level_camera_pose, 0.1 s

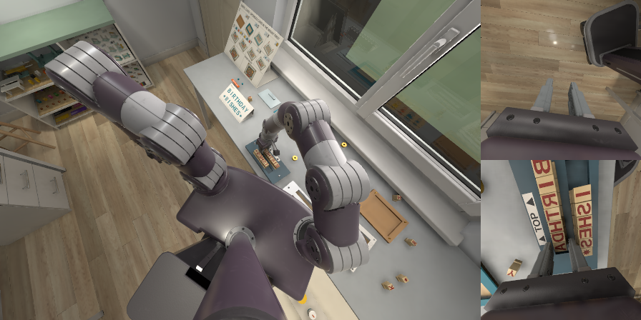R 130 790 371, 0 100 0, -84 0 -54, 32. L -330 692 275, 0 100 -1, 49 -1 -87, 32. Base. Camera 818, 0 93 36, 100 0 0
R533697343500600500416500446032 L417673319500600499549499413032 B500500500

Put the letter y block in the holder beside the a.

R532695343500600500416500446032
